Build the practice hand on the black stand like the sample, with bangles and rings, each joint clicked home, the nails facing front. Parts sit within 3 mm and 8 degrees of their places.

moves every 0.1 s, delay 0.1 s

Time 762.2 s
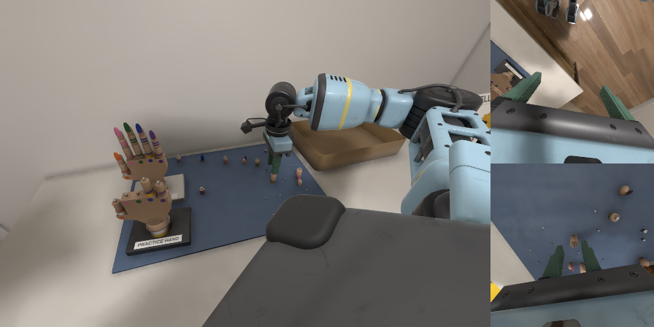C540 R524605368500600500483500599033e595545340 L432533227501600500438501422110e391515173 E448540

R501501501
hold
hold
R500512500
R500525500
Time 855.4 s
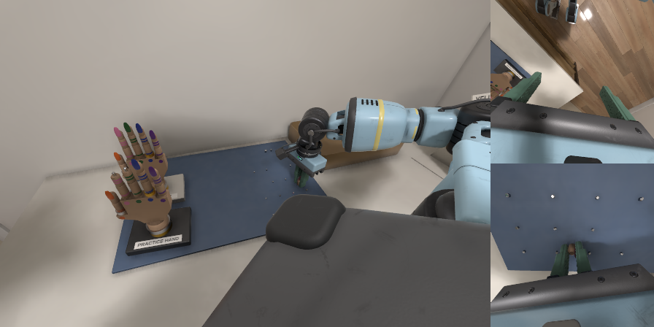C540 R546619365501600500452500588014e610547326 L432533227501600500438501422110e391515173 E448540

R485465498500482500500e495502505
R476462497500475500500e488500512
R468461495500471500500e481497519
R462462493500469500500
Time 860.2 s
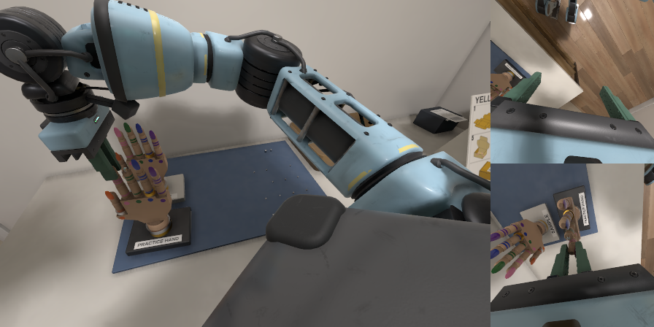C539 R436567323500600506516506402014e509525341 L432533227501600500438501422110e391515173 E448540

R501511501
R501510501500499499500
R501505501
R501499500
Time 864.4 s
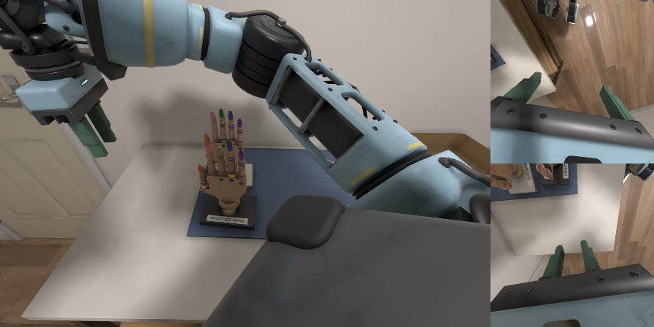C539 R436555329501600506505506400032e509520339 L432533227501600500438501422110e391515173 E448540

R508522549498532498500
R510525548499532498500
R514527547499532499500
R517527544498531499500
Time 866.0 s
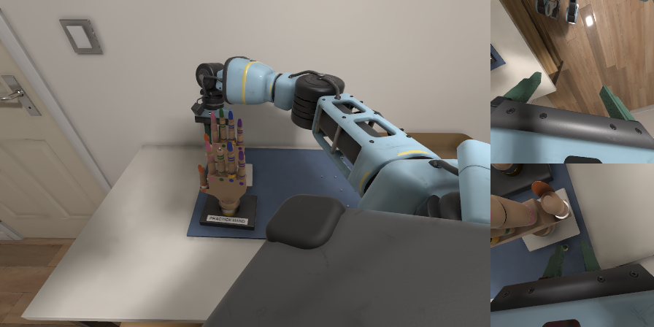C540 R478601392496598481403501525032e540544353 L432533227501600500438501422110e391515173 E448540

R510511504499510500500
R503504502
hold
R500500500
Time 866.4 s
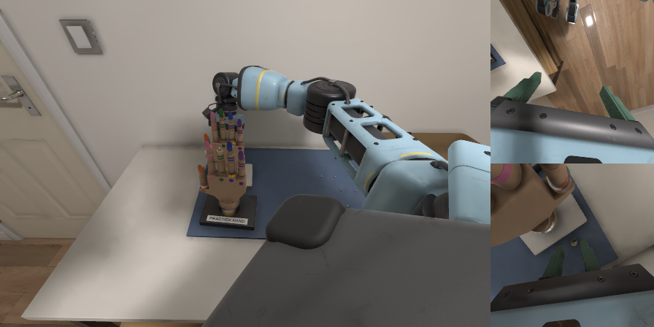C540 R484607394492598480409501542032e546547354 L432533227501600500438501422110e391515173 E448540

R500502500500501500492
R500512500500505500500
R500523500500509501500
R500527500
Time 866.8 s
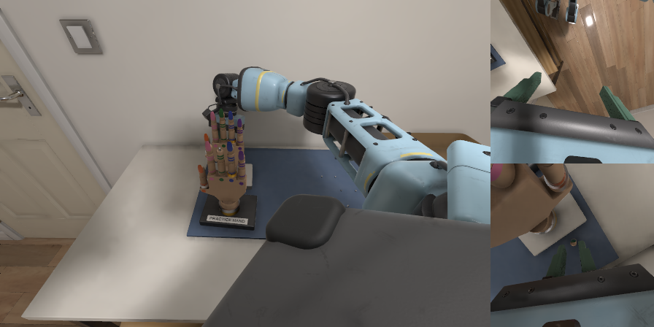C539 R484609395492598481410501544024e546548354 L432533227501600500438501422110e391515173 E448540

R500523501500502500500
R499516500
R500511500
hold
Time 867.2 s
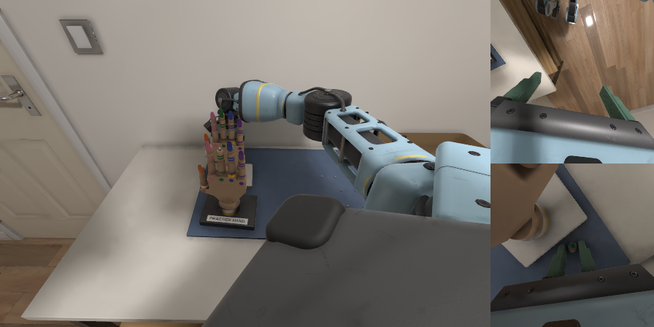C540 R484618395490598481413501549024e546552353 L432533227501600500438501422110e391515173 E448540

hold
R500500500500500500476
hold
hold
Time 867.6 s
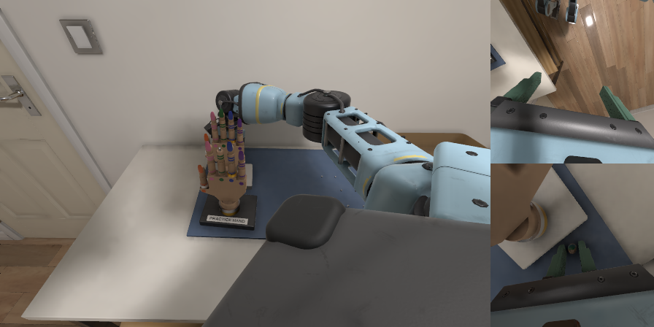C540 R484620395490598481413501549024e546552353 L432533227501600500438501422110e391515173 E448540

hold
hold
hold
R502487500
R507474501
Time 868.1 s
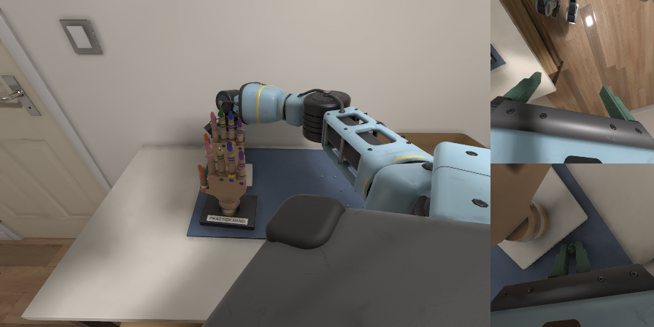C540 R485619395490598481413501549014e546552353 L432533227501600500438501422110e391515173 E448540

R522469504500499500500
R538474506500498500500
R548481503500498500500
R551487497
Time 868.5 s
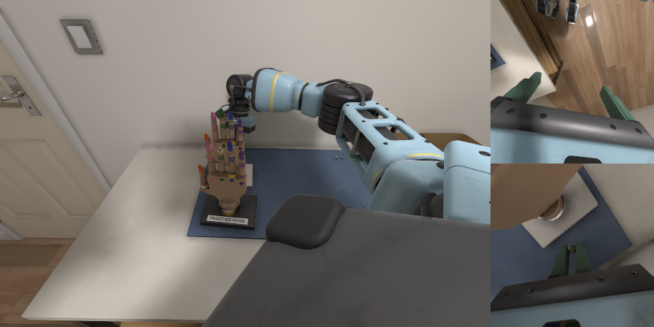C539 R496607396490598481412500548014e555548353 L432533227501600500438501422110e391515173 E448540

R551492490500498499500
R550496483
R546500474499498499500
R543502468499498500500
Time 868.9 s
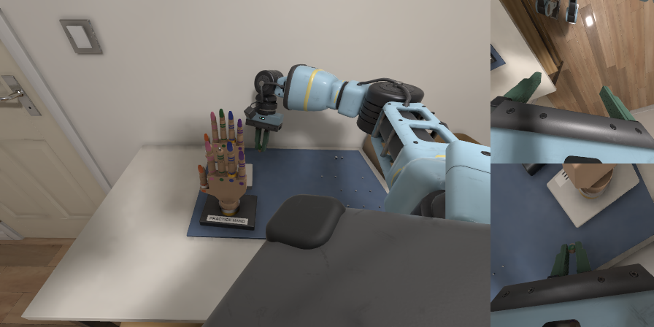C540 R518604390492598482411501546014e576546349 L432533227501600500438501422110e391515173 E448540

R536505462500498500500
R530509458500498500500
R523513456499498500500
R516517458e527502480 Le500500500
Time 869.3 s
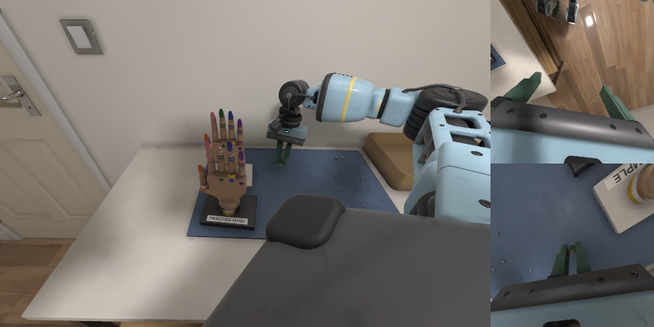C539 R532607373492598482410501543014e596546339 L432533227501600500438501422110e391515173 E448540

R509521468499499500500
R504521480
R502518490500499499500
R501514497
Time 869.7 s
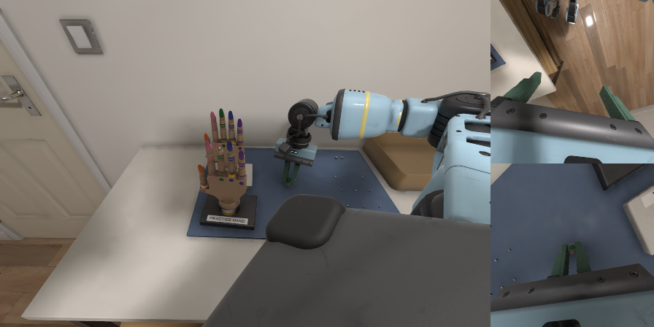C540 R536615361492598481409501542014e604546332 L432533227501600500438501422110e391515173 E448540

R500510501
R500507501
hold
hold
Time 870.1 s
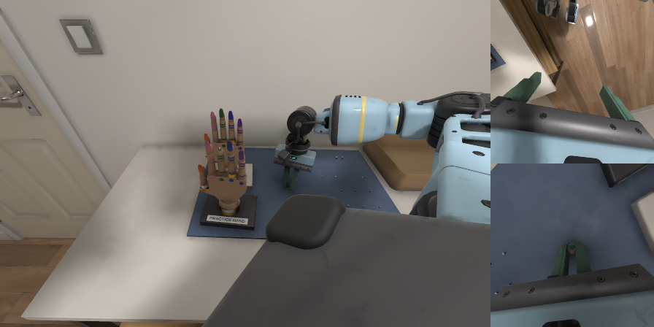C540 R536619360493598481409502541014e604546333 L432533227501600500438501422110e391515173 E448540

R500501500500500500515
hold
hold
hold
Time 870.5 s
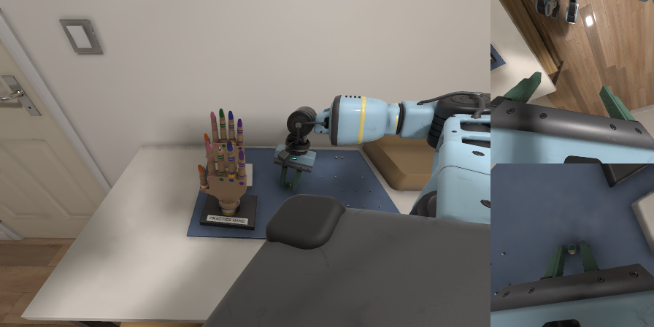C540 R536619360493598481409501541029e604546333 L432533227501600500438501422110e391515173 E448540

R500497500
R500486500
R500475500500499500500
R500476500500495500500
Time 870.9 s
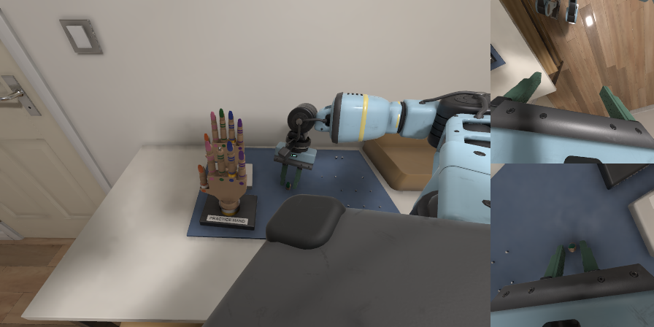C540 R536615360493598481409501541029e604546332 L432533227501600500438501422110e391515173 E448540

R501484500501489500500
R501492500503480499500
R501496500504473499500
R500498501504470500500
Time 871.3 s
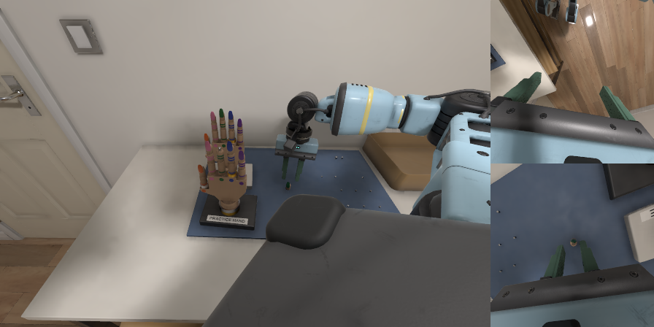C540 R536609360498598483402501520029e604545332 L432533227501600500438501422110e391515173 E448540

R501497501504468500500
R501497500505468501500
R500497500505468502500
R500497500504468502500e502502499
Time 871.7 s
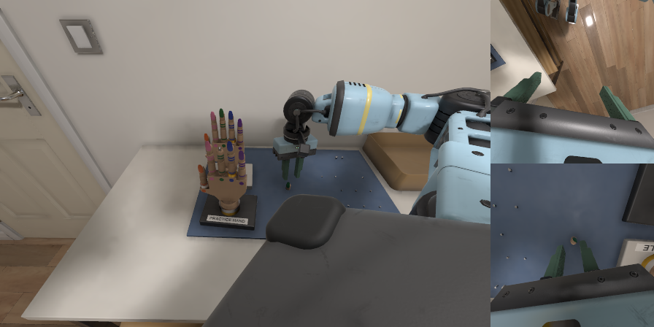C540 R536608361503599490404501473029e603545333 L432533227501600500438501422110e391515173 E448540

R500498500504468502500
R499498500504468503500
R499497500504469503500
R499498500503473503500
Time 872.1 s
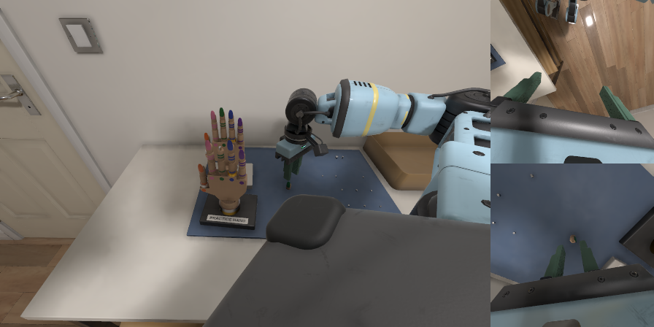C540 R536606361503600497428500431029e605545332 L432532227501600500438501422110e392515173 E448540

R499499500502479503500
R499500500501488501500
R500500500500496500500
hold
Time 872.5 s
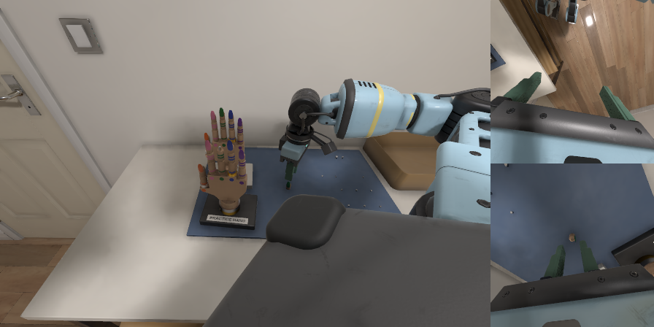C540 R536606361501600501448501415029e606544330 L432533227501600500438501422110e392515173 E448540

R500500500
R500502500
R500513500e500504500 Le500499500
R500524500
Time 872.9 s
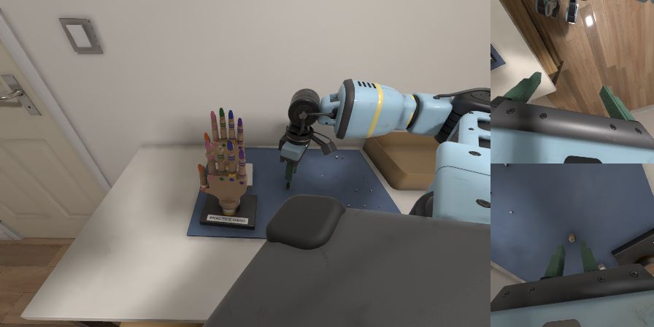C540 R536607361501600500448500415029e606544330 L432533227501600500438501422110e392515173 E448540

R500527500
R501524499
R500516500
R500510500
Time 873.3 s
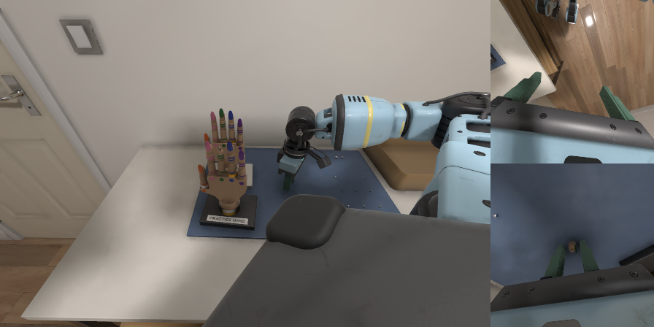C540 R536618360501600500448500415029e605546331 L432533227501600500438501422110e391515173 E448540

R500505500
hold
hold
R500499500500500500472
hold
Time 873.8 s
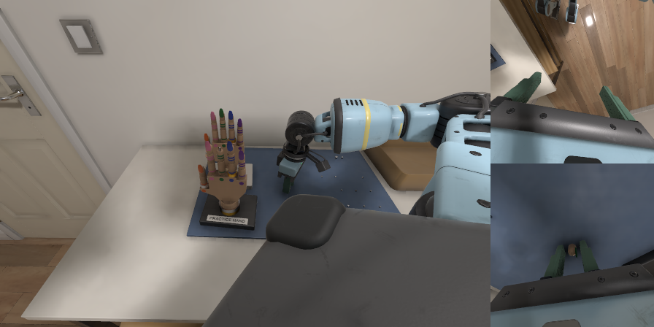C540 R536620360501600500448500415029e605546332 L432533227501600500438501422110e391515173 E448540

hold
hold
hold
hold
R499488501500499500500
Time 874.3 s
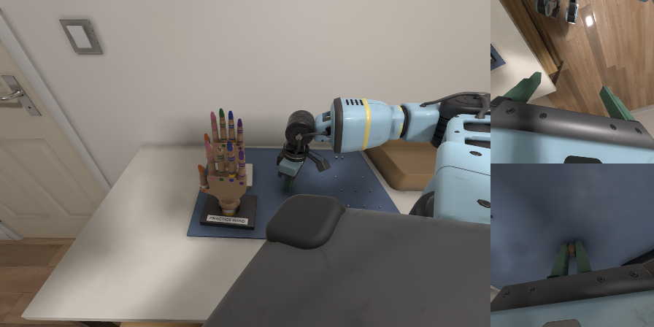C540 R536619360501600500448500415014e605546332 L432533227501600500438501422110e391515173 E448540

R496474501500498500500
R489464501500496500500
R481460501500494500500
R474459500500493500500
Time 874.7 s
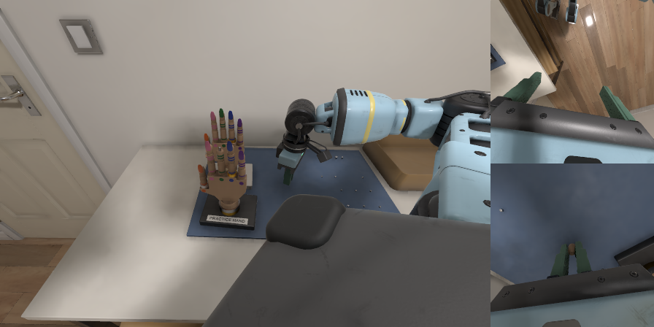C539 R534610361500600500450500413014e604545332 L432533227501600500438501422110e391515173 E448540

R471460499500493500500
R469461496500493499500
R467462494501493499500
R467463492501493500500
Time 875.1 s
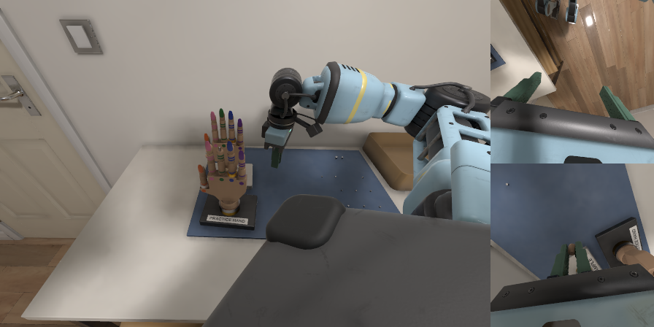C540 R521592361501600500460501409014e595544339 L432533227501600500438501422110e391515173 E448540

R467463489500493500500e467489516 Le500500500
R468464486500492500500
R468464484501493500500
R469467481500493500500
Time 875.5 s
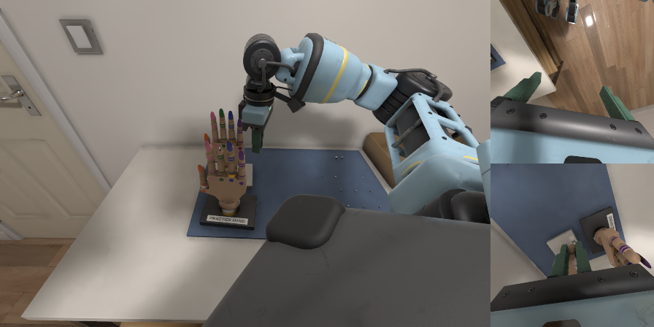C540 R507576356501600501470502405014e581540347 L432533227501600500438501422110e391515173 E448540

R469467478500493500500
R471469476500493499500
R474473475500493499500e467483504
R480482477500495500500e476485501
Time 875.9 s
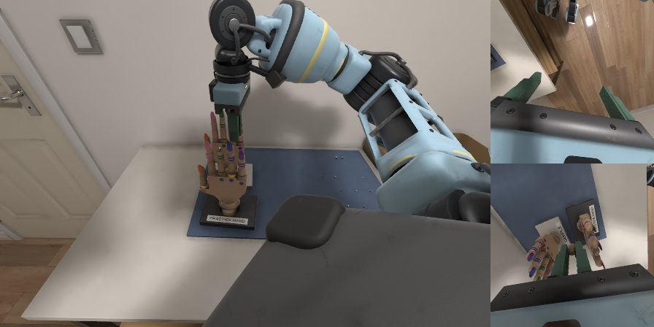C540 R493562348501600502480502402014e565534351 L432533227501600500438501422110e391515173 E448540

R485490481500496500500
R493497489
R498498497
hold
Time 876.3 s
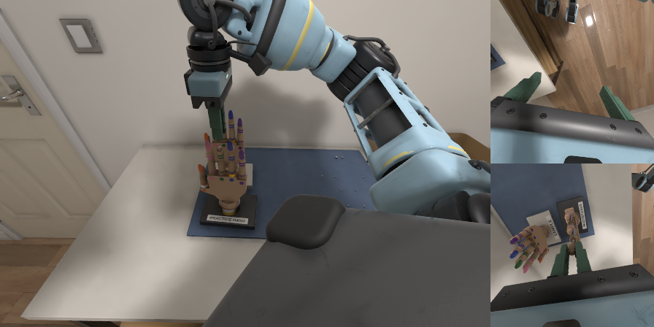C539 R487556340501600502486502401014e557529352 L432533227501600500438501422110e392515173 E448540

hold
R500509500501499500500
R499517500
R500517500
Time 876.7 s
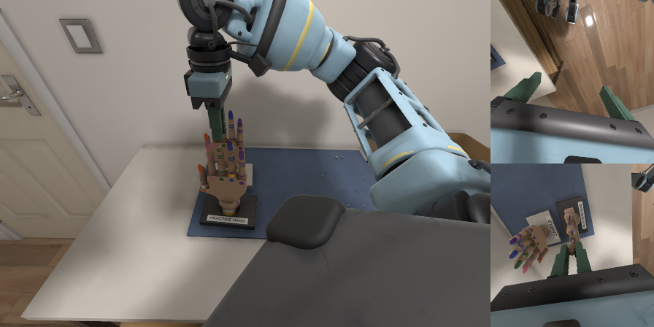C539 R487558340501600502487503401014e557530352 L432533227501600500438501422110e391515173 E448540

R500512500
R499507500
hold
hold
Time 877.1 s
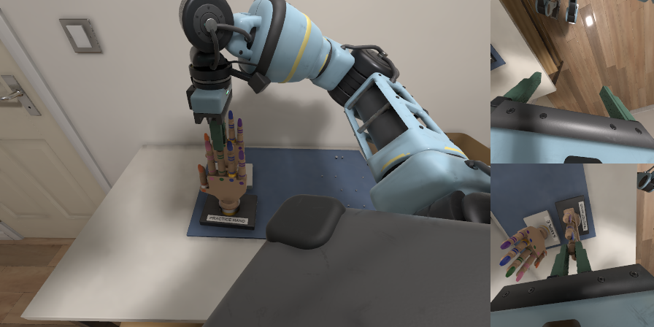C540 R486563340501600503487503401014e558532352 L432533227501600500438501422110e391515173 E448540

R500502499
R501503499
R502503501
R501503502
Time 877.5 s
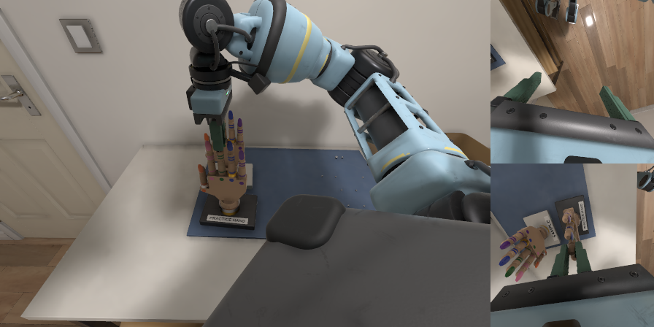C539 R487563340501600503487503401014e558532352 L432533227501600500438501422110e391515173 E448540

R500504502
R499507501
R500510500
R500510500
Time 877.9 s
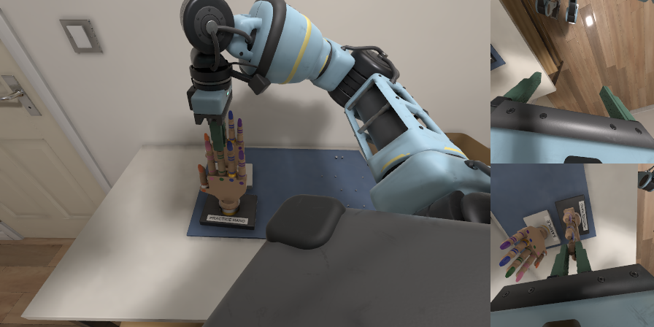C539 R486563340501600503487503401014e558533352 L432533227501600500438501422110e391515173 E448540

hold
hold
R501514500
R501518500
R501518501
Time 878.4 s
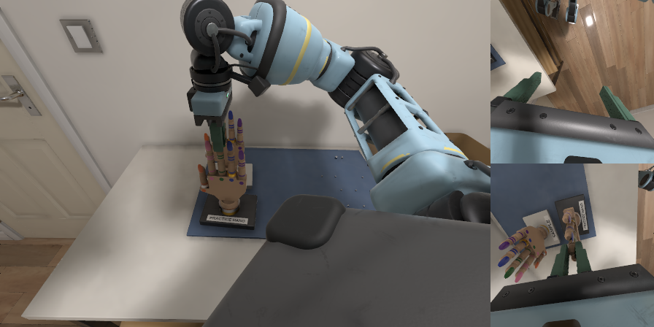C539 R486564340500600503487503401015e558533353 L432533227501600500438501422110e391515173 E448540

R501512501
R501503501
R500496501
R500495501
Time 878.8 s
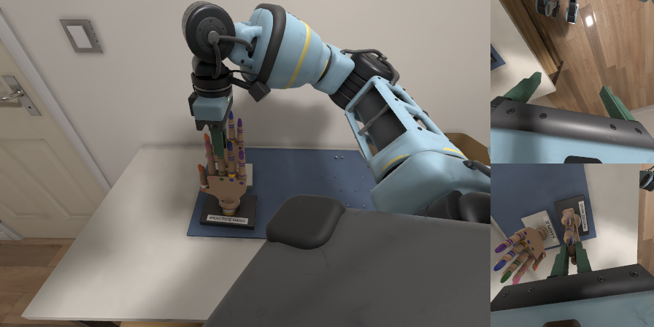C539 R487566340501600503487503401014e559534352 L432533227501600500438501422110e391515173 E448540

R500495500
hold
hold
hold
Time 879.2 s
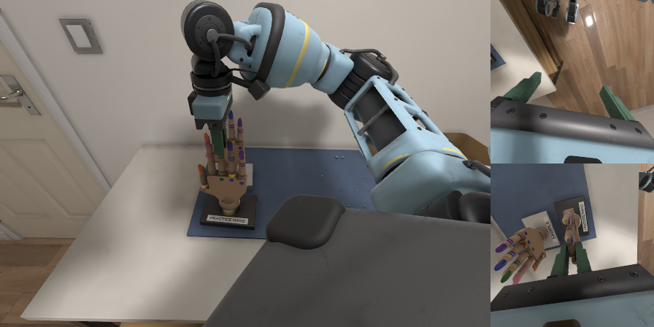C540 R487566340501600502487503401014e558534352 L432533227501600500438501422110e392515173 E448540

R500501500
R500505500
R500504500
R500502500500500499518
hold
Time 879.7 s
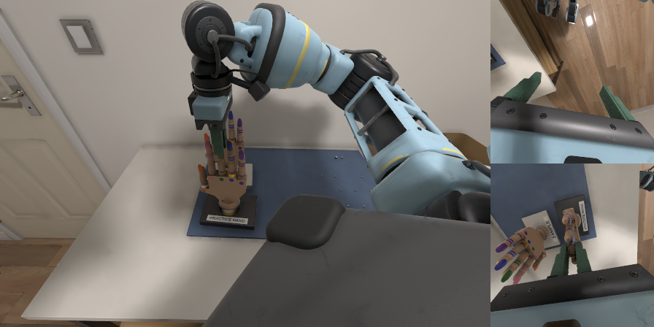C539 R487566340501600503487503401014e558534353 L432533227501600500438501422110e391515173 E448540

hold
hold
R501498500
R500484500e499491499
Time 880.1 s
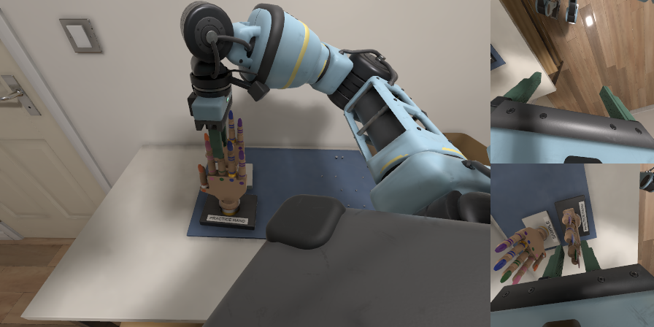C540 R487566340502600503487503401032e558534352 L432533227501600500438501422110e391515173 E448540

R501469498e497484498
R508463490
R518466481e507483496
R527476472e516485495
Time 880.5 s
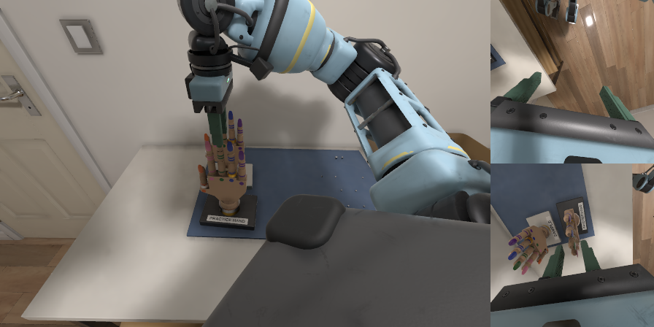C540 R488556338501600503487503401032e557529352 L432533227501600500438501422110e391515173 E448540

R533486465500500500528e521490495
R536493462e521495495
R536496461e520496495
R536499462
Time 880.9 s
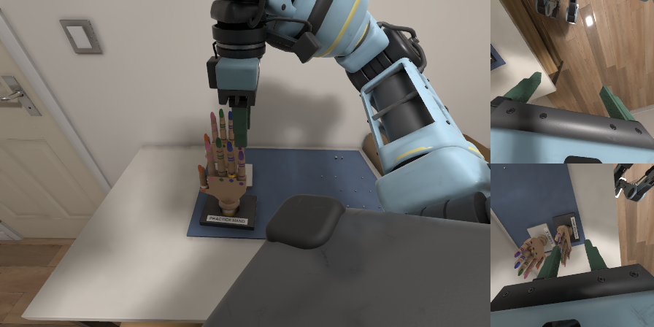C539 R501548324501600503487504401052e565524349 L432533227501600500438501422110e391515173 E448540

R533502465
R526507472
R519510480
R510508489
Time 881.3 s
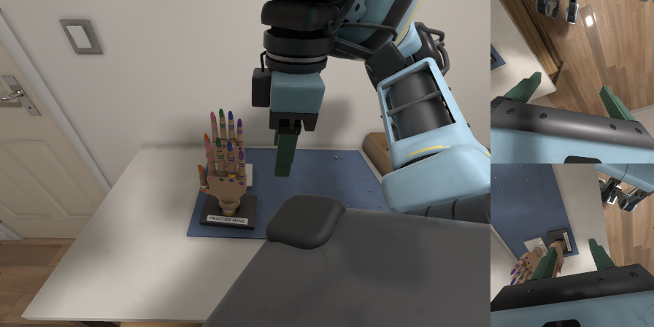C539 R514548309501600504487504401060e572524347 L432533227501600500438501422110e391515173 E448540

hold
hold
hold
R494493506499500500460
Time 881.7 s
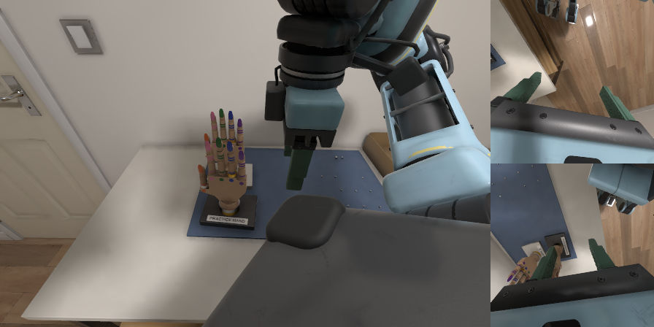C540 R517550306501600503487503401060e573525347 L432533227501600500438501422110e391515173 E448540

R488486513499500500460
R480488522499500500460e492497502
R474493529500500501460e491500503
R471498534500500501500e488501503
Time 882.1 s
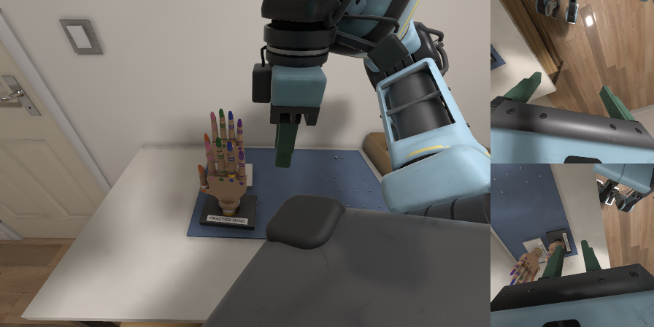C539 R512546312501600501487502401026e571524348 L432533227501600500438501422110e391515173 E448540

R469501535
R469504535500500500500
R469506535
R471508533500500501500
